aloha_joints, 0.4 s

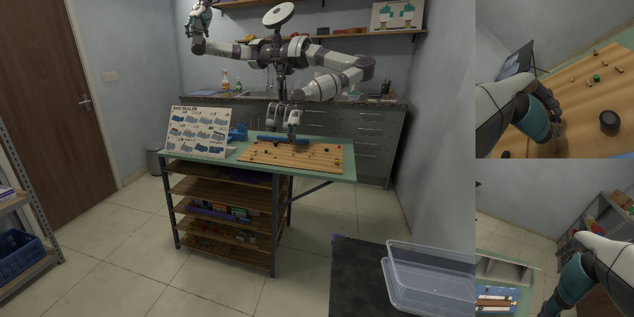R joints 113 47 -57 104 -104 106 -131, 648 -220 1495, 0 0 -100, 100 0 0, 119, tips 21 -14 152, 30 130 154, 6 130 155. L joints 61 75 -74 119 30 -66 86, 576 426 899, 0 1 -100, -90 -45 0, 15, tips 21 -39 153, 34 -72 154, 9 -76 155. Torso joints 544. Base. Camera 1834 1044 1395, -70 -58 -41, -63 78 -4
[1.058, 1.317, -1.299, 2.075, 0.518, -1.154, 1.492, 0.13, 0.021, -0.039, 0.153, 0.034, -0.072, 0.154, 0.009, -0.076, 0.155, 1.978, 0.826, -0.993, 1.814, -1.821, 1.857, -2.280, 1.00, 0.021, -0.014, 0.152, 0.030, 0.130, 0.154, 0.006, 0.130, 0.155, 0.544, 0.000, 0.000, 0.000]

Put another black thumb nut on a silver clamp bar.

[1.136, 1.086, -1.309, 2.053, 0.507, -1.373, 1.531, 0.00, 0.022, -0.050, 0.150, 0.033, -0.068, 0.153, 0.009, -0.070, 0.153, 1.974, 0.827, -0.994, 1.815, -1.821, 1.855, -2.280, 1.00, 0.021, -0.014, 0.152, 0.030, 0.130, 0.154, 0.006, 0.130, 0.155, 0.544, 0.000, 0.000, 0.000]
